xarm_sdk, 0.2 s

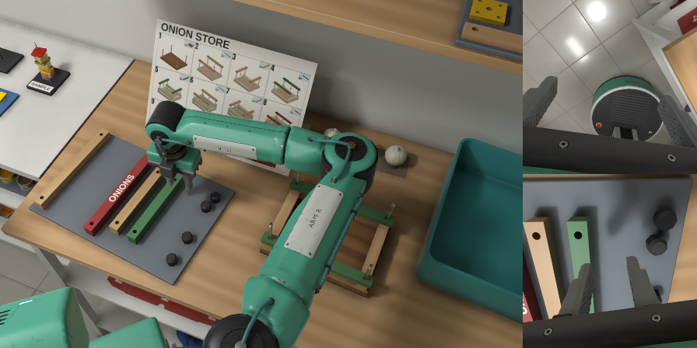R 567 -295 84, -1 -1 -100, -67 -74 1, 36. L 646 252 210, 0 0 -100, 0 -100 0, 110. Base. Camera -114 -180 1060, 52 -25 -81, -40 -91 2
right.set_servo_cartesian([567.4, -294.8, 84.5, 179.3, 0.3, -42.1])
right.set_gripper_position(278)
left.set_servo_cartesian([645.8, 251.8, 209.9, -179.9, 0.2, 0.0])
left.set_gripper_position(850)
base.move(0.0, 0.0, 0.0)

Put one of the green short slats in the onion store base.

right.set_servo_cartesian([585.4, -268.7, 72.4, 179.6, 0.0, -50.1])
left.set_servo_cartesian([645.8, 251.5, 211.1, -180.0, 0.1, 0.0])
base.move(0.0, -0.2, 0.0)
